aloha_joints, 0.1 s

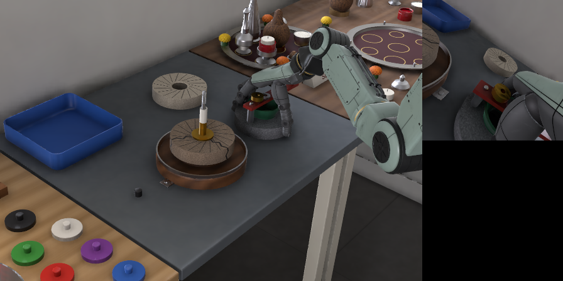R joints 104 18 85 25 -73 -33, 37 -597 20, 9 1 -100, 33 -94 2, 115, tips 24 -18 145, 28 133 145, 5 133 147, -16 128 145. Torso joints 716. Base. Camera 871 519 854, -44 -71 -55, -86 50 4
[1.816, 0.315, 1.478, 0.432, -1.268, -0.569, 1.00, 0.024, -0.018, 0.145, 0.028, 0.133, 0.145, 0.005, 0.133, 0.147, -0.016, 0.128, 0.145, 0.716, 0.000, 0.000, 0.000]

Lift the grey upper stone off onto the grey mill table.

[1.819, 0.312, 1.487, 0.436, -1.271, -0.570, 1.00, 0.015, 0.019, 0.149, 0.027, 0.098, 0.153, 0.006, 0.112, 0.149, -0.015, 0.118, 0.148, 0.716, 0.000, 0.000, 0.000]
